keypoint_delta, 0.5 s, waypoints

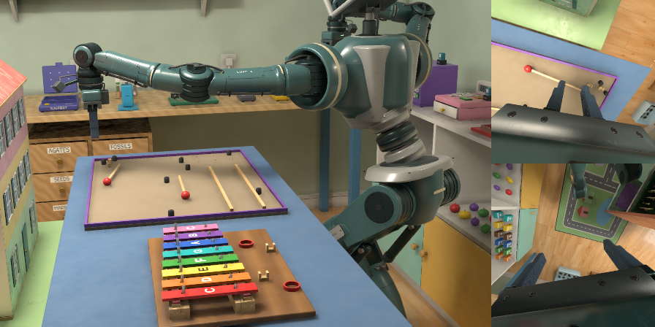R 310 277 2281, 0 100 0, -73 0 -69, 110. L -417 379 1739, 0 100 1, -24 -1 97, 31. Base. Camera 505, 0 26 96, 100 2 0

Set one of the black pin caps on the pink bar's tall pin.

R500500499501499501501499501 L501500499499499501499499501 B553460472
